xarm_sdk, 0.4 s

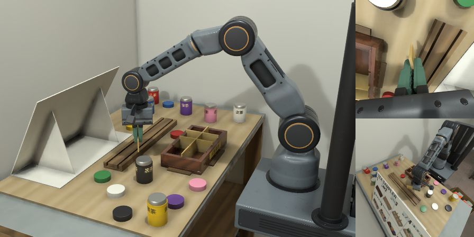R 542 84 904, -1 4 -100, 87 50 1, 3. Base. Camera -63 1099 1444, 39 -84 -38, -91 -41 0
arm.set_servo_cartesian([541.5, 84.3, 904.1, 179.5, -2.1, 119.8])
arm.set_gripper_position(28)
base.move(0.0, 0.0, 0.0)

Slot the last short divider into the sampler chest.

arm.set_servo_cartesian([460.3, 49.2, 915.3, 179.7, -3.3, 152.6])
arm.set_gripper_position(1)
base.move(0.1, 0.0, 0.0)
